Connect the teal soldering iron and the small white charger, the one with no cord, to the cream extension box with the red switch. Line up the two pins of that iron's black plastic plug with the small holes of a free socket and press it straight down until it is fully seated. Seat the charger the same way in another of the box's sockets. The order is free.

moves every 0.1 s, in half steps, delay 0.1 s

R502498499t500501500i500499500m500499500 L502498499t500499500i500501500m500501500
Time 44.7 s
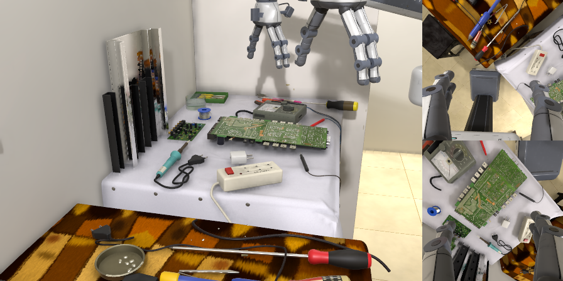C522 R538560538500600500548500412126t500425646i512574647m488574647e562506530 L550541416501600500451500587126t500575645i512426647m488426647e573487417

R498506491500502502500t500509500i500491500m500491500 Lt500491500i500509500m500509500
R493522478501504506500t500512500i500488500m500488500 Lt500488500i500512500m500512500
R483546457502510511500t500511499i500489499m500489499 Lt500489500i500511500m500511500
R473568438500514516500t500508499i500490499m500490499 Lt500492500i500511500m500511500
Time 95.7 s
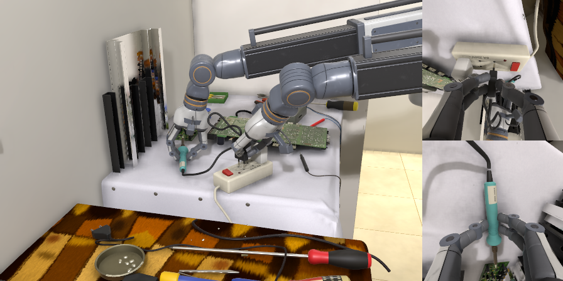C522 R480618509474596512403475495013t500485644i512515646m488516646e521555501 L520604477462576553421503438007t500512644i512488646m488487646e568553441

L502502499
L502504499
L502506500
L502508500
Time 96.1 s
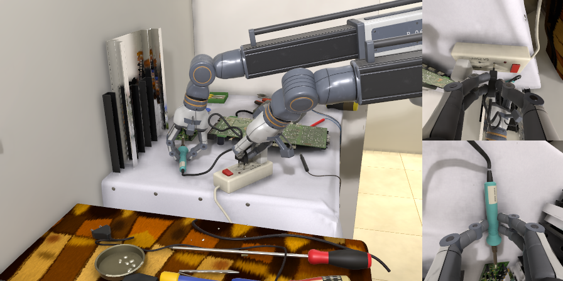C522 R480618509474596512403475495013t500485644i512515646m488516646e521555501 L520605477462575554422504438007t500512644i512488646m488487646e568554441

L502510499
L502504499
hold
hold
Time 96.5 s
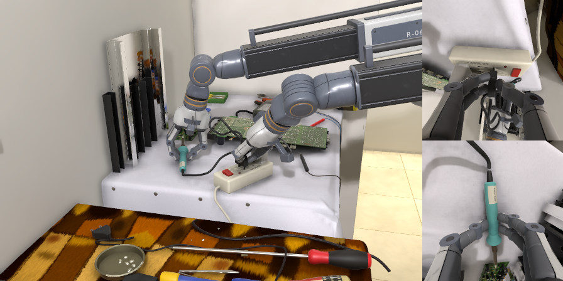C522 R480618509474596512403475495013t500485644i512515646m488516646e521555501 L520607477462575554422504438007t500512644i512488646m488487646e568556441

L502502500
L502508500
L502512500
L502512499
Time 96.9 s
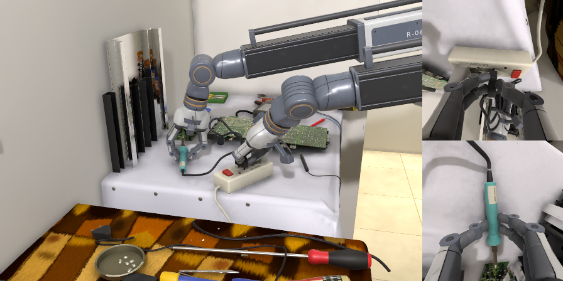C522 R480618509474596512403475495013t500485644i512515646m488516646e521555501 L520609477462575554422504438007t500512644i512488646m488487646e568557441

L502514499
L502514499
L504518499
L504520501
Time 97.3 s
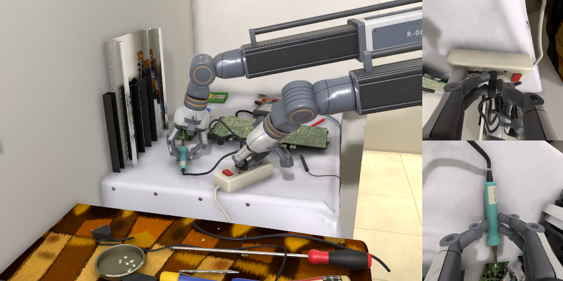C522 R480618509474596512403475495013t500485644i512515646m488516646e521555501 L520610477461575554422504438007t500512644i512488646m488488646e568558441

L502520500
hold
R500498500
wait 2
L502512500
L502502500
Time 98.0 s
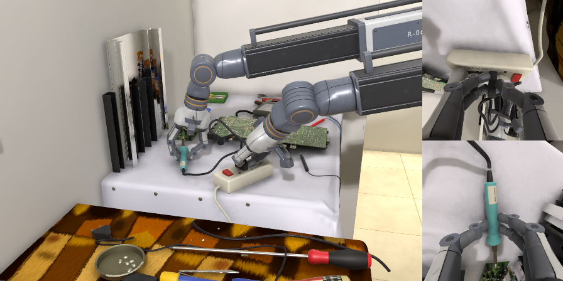C522 R480618509474596512403475495013t500485644i512515646m488516646e521555501 L520610477461574554422504438007t500512644i512488646m488488645e568559441

L502498500
L502494499
L502490499
L502490500
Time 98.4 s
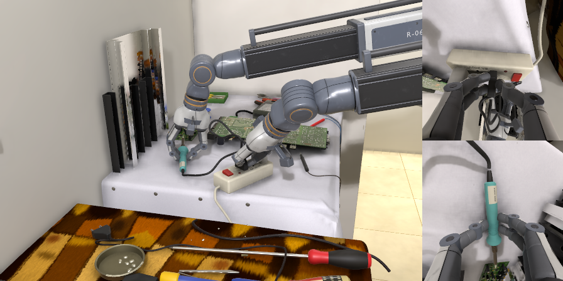C522 R480618509474596512403475495013t500485644i512515646m488516646e521555501 L520610477462575554422504438007t500512644i512488646m488488646e568558441

L502492500
hold
hold
hold
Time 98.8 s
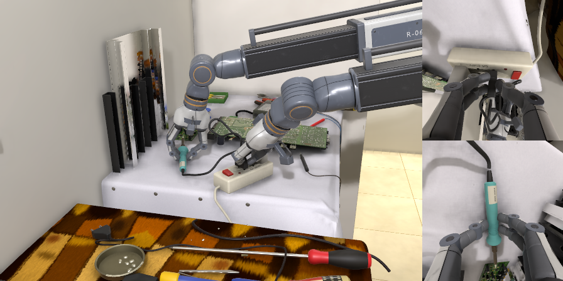C522 R480618509474596512403475495013t500485644i512515646m488516646e521555501 L520609477462575554422504438007t500512644i512488646m488488646e568557441

hold
L502500499
L502502499
L502502500
L502500500
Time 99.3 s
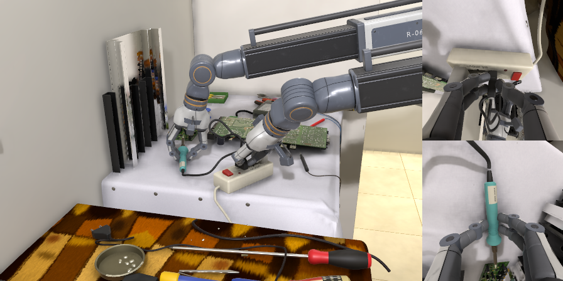C522 R480618509474596512403475495013t500485644i512515646m488516646e521555501 L520610477462575554422504438007t500512644i512488646m488488646e568557441

hold
hold
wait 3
L504498499503500503500
L505500497505500505500
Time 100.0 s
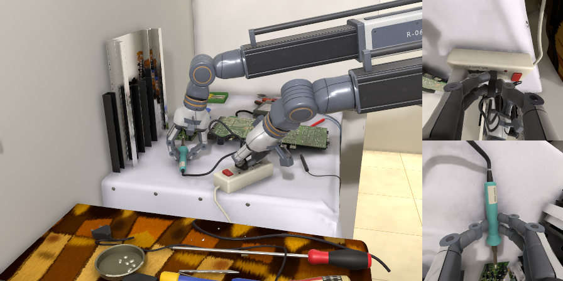C522 R480618509474596512403475495013t500485644i512515646m488516646e521555501 L520610477461574554422504438007t500512644i512488646m488488646e568558440

L503500497507500506500
L502500499
L502500499503500503500
hold
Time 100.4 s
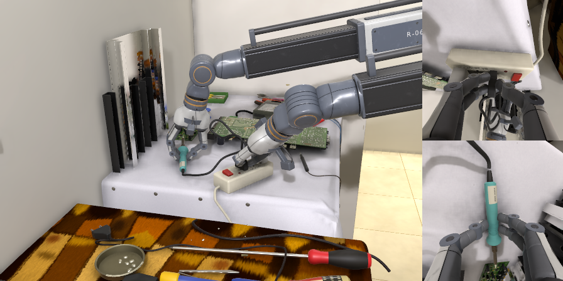C522 R480618509474596512403475495013t500485644i512515646m488516646e521555501 L520610476459571557421504438007t500512644i512488646m488488646e569560439

hold
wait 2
L502492500
L502486500
L502480500
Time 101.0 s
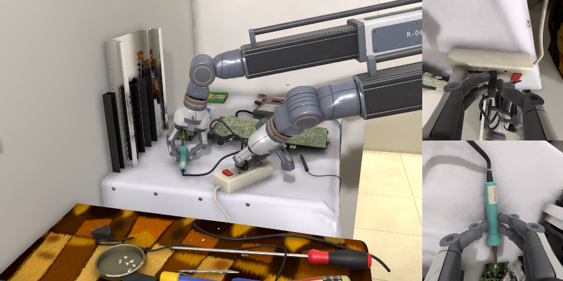C522 R480618509474596512403475495013t500485644i512515646m488516646e521555501 L520610476459571557421504438007t500512644i512488646m488487646e569560439

L502474500
L502468499
L502466499
L502466499
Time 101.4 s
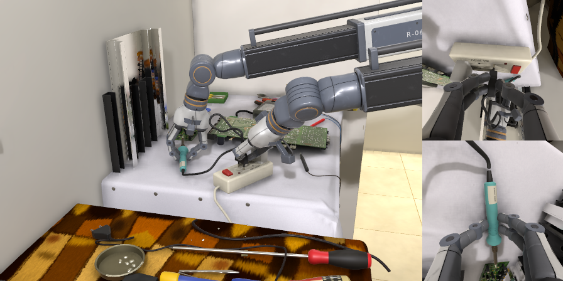C522 R480618509474596512403475495013t500485644i512515646m488516646e521555501 L520605476459571557421504438007t500512644i512488646m488488646e570556439

L502466500
L502474500
L502482499
L502488499
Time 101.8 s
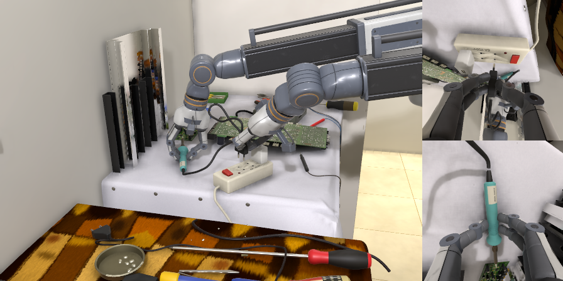C522 R480618509474596512403475494013t500485644i512515646m488516646e521555501 L520599476459571557421504438007t500512644i512488646m488488646e570551439

hold
hold
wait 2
L502502500
L502508500
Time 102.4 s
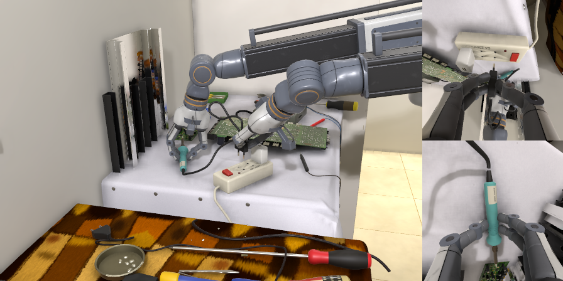C522 R480618509474596512403475494013t500485644i512515646m488516646e521555501 L520599476459571557421504438007t500512644i512488646m488488646e570550439

L502516500497502497500
L502520500495504495500
L500520500497504497500
L500516500
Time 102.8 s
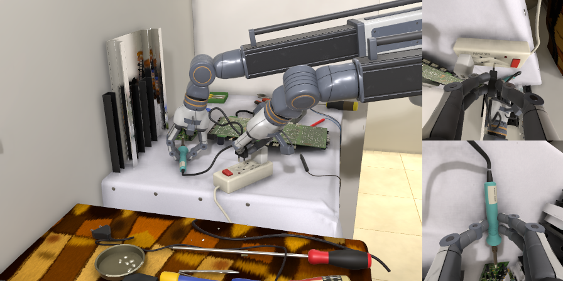C522 R480618509474596512403475495013t500485644i512515646m488516646e521555501 L520603477462573556420504440007t500512644i512488646m488487646e568553439

L502512499
L504510499
L502508499
L502508500
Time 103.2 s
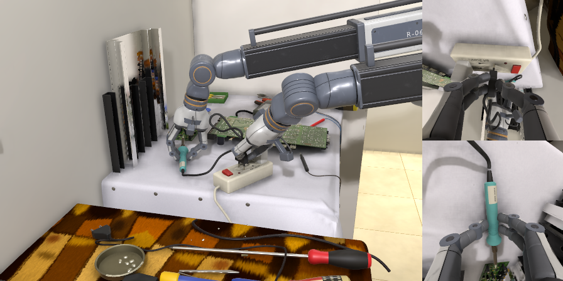C522 R480618509474596512403475495013t500485644i512515646m488516646e521555501 L520606476462573556420504440007t500512644i512488646m488487646e568555439

L502510500
L502510499
L502508499
L502508500
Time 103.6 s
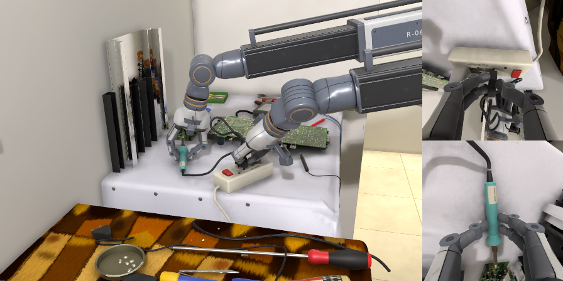C522 R480618509474596512403475495013t500485644i512515646m488516646e521555501 L520609476462573556420504440007t500512644i512488646m488488646e568557439

L502504500
L502502499
hold
hold
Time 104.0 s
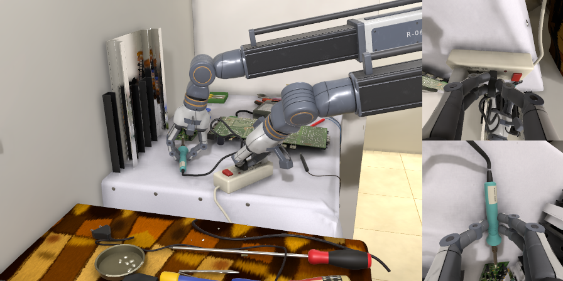C522 R480618509474596512403475495013t500485644i512515646m488516646e521555501 L520610476462573556420504440007t500512644i512488646m488488646e567559439

L502498500
hold
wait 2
Lt500483492i500514495m500514495
Lt500499500i500501500m500501500
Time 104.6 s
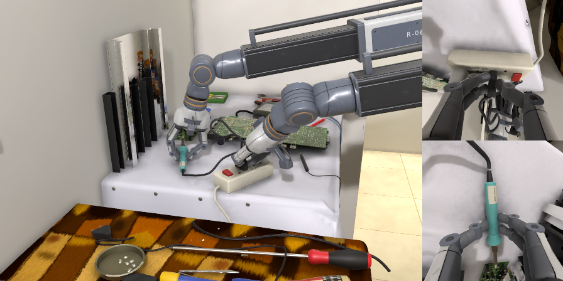C522 R480618509474596512403475495013t500485644i512515646m488516646e521555501 L520610476462573556420504440008t500512644i512488646m488487646e567559439

Lt500501500i500499500m500499500
Lt500502500i500498500m500498500
L502498500t500502499i500498499m500497499
hold
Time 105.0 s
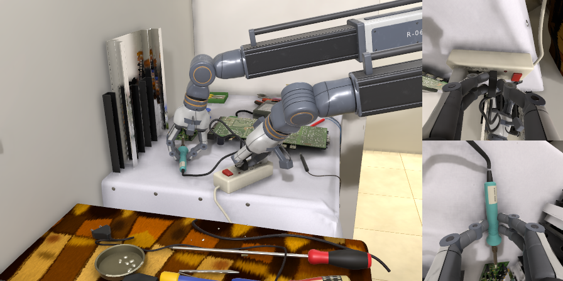C522 R480618509474596512403475495013t500485644i512515646m488516646e521555501 L520610476462573556420504440013t500515645i512486646m488485646e567559439

Li500499500
hold
hold
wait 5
L502494500495500495500i500499500
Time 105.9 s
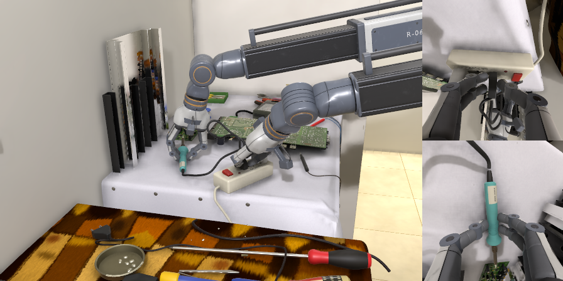C522 R480618509474596512403475495013t500485644i512515646m488516646e521555501 L520610477462573556420504440015t500516644i512484646m488483646e567559440

L500492502490500491500t500500502i500503501m500502501
Lt500499502i500504501m500503501
Lt500498501i500505500m500503501
L502496500t500496500i500501499m500504500
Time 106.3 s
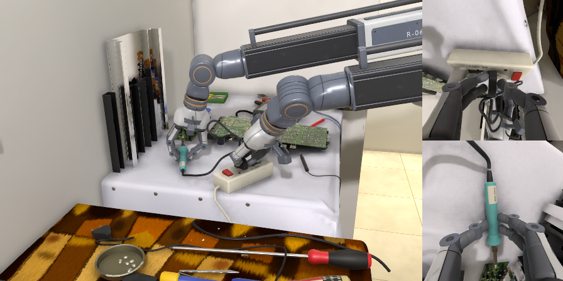C522 R480618509474596512403475495013t500485644i512515646m488516646e521555501 L520610477465577553420504440013t500516646i512486647m488485647e565556441

L502496500t500499500m500505500
Lm500505500
Lt500492497i500507498m500505498
Lt500478490i500517494m500514493
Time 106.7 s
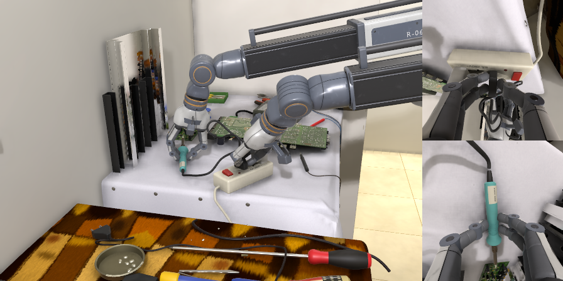C522 R480618509474596512403475495013t500485644i512515646m488516646e521555501 L520610477465577553420505440012t500516646i512486646m488488647e565556442

Lt500468480i500525488m500523487
Lt500466478i500527486m500526485
hold
L502498499501500502500m500527486
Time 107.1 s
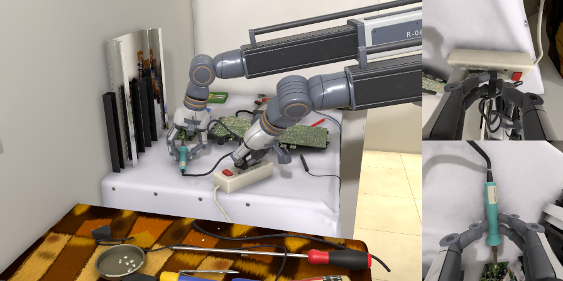C522 R480618509474596512403475495013t500485644i512515646m488516646e521555501 L520610477465577553420505440007t500512645i512488646m488488646e565556442

L503498497505500505500
L505498497507500506500i500528486
L505500497507500504500
L502504499503500503500
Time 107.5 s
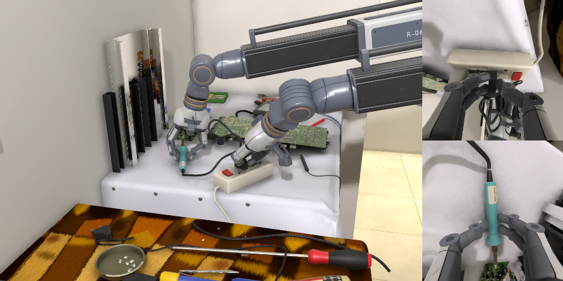C522 R480618509474596512403475495013t500485644i512515646m488516646e521555501 L520610477462574555420504440007t500513645i512488646m488488646e567558440

L502506500
L501510502
L499514504
L499518504
